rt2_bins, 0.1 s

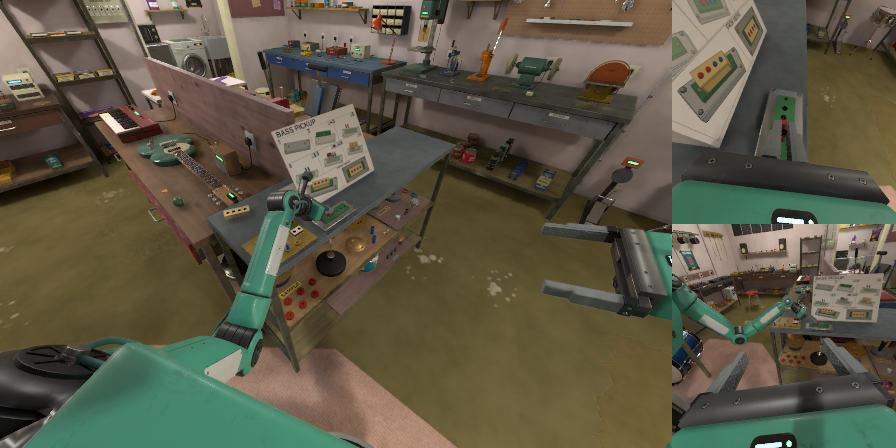R 474 -198 1156, 17 95 -26, 98 -15 10, 110. L 752 283 904, 75 -33 -58, -41 -91 0, 9. Base. Camera 133 28 1445, 69 25 -67, 34 -94 0

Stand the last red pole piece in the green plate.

0 128 128 128 128 128 128 0 128 128 126 128 128 128 255 128 128 128
